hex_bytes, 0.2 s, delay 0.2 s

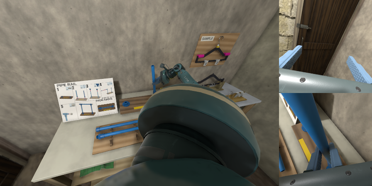R 116 377 648, -70 65 30, 16 -26 95, 20. L -582 55 -294, -94 7 33, 33 -11 94, 110. Base. Head -60 37. Camera 1442, 0 60 80, 100 0 0

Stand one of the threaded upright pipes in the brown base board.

72D8A67C986B8668E9FFF800800800800800800000800800800800800
